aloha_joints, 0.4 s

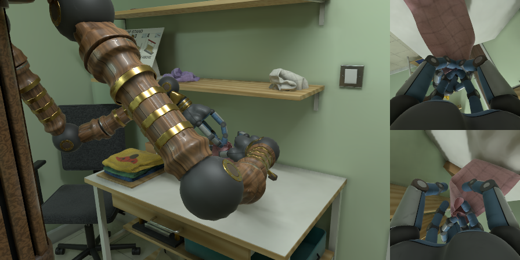R joints 99 49 -113 105 103 -34 -151, 641 -286 182, 62 69 -38, -71 70 9, 54, tips 0 -37 179, 37 0 179, 0 37 179, -37 0 179. L joints 4 22 -47 105 31 -79 -92, 607 -232 224, 25 -63 -74, 83 53 -17, 4, tips 0 13 174, 11 4 172, -2 -11 172, -15 1 175. Torso joints 452. Base. Camera -358 -874 617, 76 59 -28, 61 -79 -4
[0.075, 0.387, -0.812, 1.832, 0.548, -1.376, -1.607, 0.02, 0.000, 0.013, 0.174, 0.011, 0.004, 0.172, -0.002, -0.011, 0.172, -0.015, 0.001, 0.175, 1.736, 0.853, -1.967, 1.841, 1.793, -0.585, -2.630, 0.28, 0.000, -0.037, 0.179, 0.037, 0.000, 0.179, 0.000, 0.037, 0.179, -0.037, 0.000, 0.179, 0.452, 0.000, 0.000, 0.000]

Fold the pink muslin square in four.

[0.075, 0.387, -0.812, 1.832, 0.548, -1.376, -1.607, 0.00, 0.000, -0.001, 0.165, -0.009, 0.000, 0.159, 0.000, 0.010, 0.158, 0.010, 0.000, 0.158, 1.740, 0.856, -1.974, 1.851, 1.784, -0.579, -2.619, 0.25, 0.000, -0.033, 0.179, 0.034, 0.000, 0.179, 0.000, 0.034, 0.179, -0.034, 0.000, 0.179, 0.452, 0.000, 0.000, 0.000]
